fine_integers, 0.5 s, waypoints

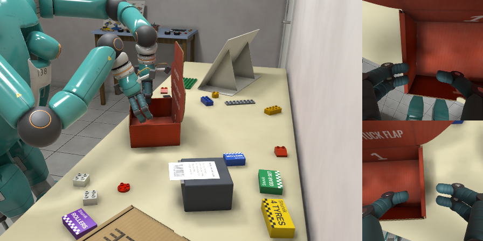R 475 -143 104, 41 2 -91, 6 -100 1, 43, tips 0 -31 130, 12 29 131, -12 29 130. L 470 59 85, -1 13 -99, 5 -99 -13, 43, tips 0 31 130, 12 -29 130, -12 -29 131. Base. Camera 505 -1075 498, 7 91 -40, 100 -7 1
47475,-14274,10420,-30628,-889,-6611,4317,0,-3101,12997,1152,2922,13051,-1151,2930,13038,47034,5913,8478,-30112,-779,65,4315,0,3086,12978,1152,-2932,13045,-1151,-2947,13069,0,0,0

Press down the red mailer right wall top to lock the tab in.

47463,-14273,10382,-30631,-897,-6600,4312,0,-3094,12999,1152,2932,13041,-1151,2939,13029,46964,5925,6931,-30110,-912,71,4305,0,3038,12970,1151,-2987,13102,-1152,-2930,13068,-2,0,1
